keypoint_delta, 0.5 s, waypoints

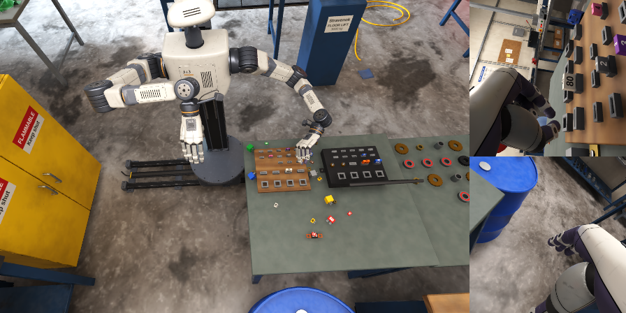R -159 799 509, 0 100 0, 5 0 -100, 96, tips 15 -12 123, 21 106 124, 4 106 125, -13 107 122, -28 104 102. L 284 1070 587, 5 69 -72, 87 32 37, 0, tips 16 -37 123, 16 -56 124, 6 -43 73, -10 -41 65, -22 -39 58. Base. Camera 2019, -3 86 50, 100 4 0

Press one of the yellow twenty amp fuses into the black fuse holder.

R500500499 L520484490490541555502531533t499502501i499495502m500500502r500500501l501501502 B500501500
